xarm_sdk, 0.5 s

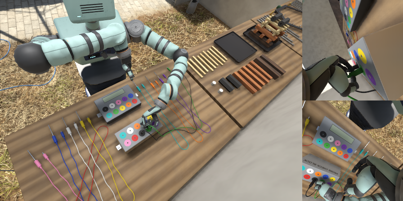R 444 66 1034, 92 2 -40, -39 26 -88, 11, tips 14 23 91, 15 56 92, 5 37 63. L 667 53 934, 81 -32 -50, 36 93 0, 2, tips 12 -29 88, 16 -49 91, 5 -38 53. Base. Camera 794 -104 1584, -35 32 -88, 46 88 14
right.set_servo_cartesian([443.9, 66.0, 1033.6, -114.3, 14.5, -95.1])
right.set_gripper_position(111)
right.move_thumb(14.1, 22.9, 90.5)
right.move_index(14.5, 55.6, 91.6)
right.move_middle(5.2, 36.6, 62.7)
left.set_servo_cartesian([666.8, 53.3, 934.0, 179.9, 60.1, 158.6])
left.set_gripper_position(23)
left.move_thumb(11.9, -28.8, 88.5)
left.move_index(16.4, -48.7, 91.2)
left.move_middle(5.4, -38.4, 52.7)
base.move(0.0, 0.0, 0.0)

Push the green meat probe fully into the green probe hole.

right.set_servo_cartesian([445.1, 66.1, 1033.9, -114.3, 14.5, -95.1])
right.set_gripper_position(108)
right.move_thumb(13.9, 22.9, 90.5)
right.move_index(14.1, 56.0, 91.9)
right.move_middle(5.2, 36.6, 62.9)
left.set_servo_cartesian([647.9, 66.7, 947.1, 181.4, 58.2, 160.4])
left.set_gripper_position(88)
left.move_thumb(11.3, -23.7, 88.7)
left.move_index(14.9, -53.2, 90.4)
left.move_middle(5.4, -38.3, 52.8)
base.move(0.1, -0.1, 0.0)
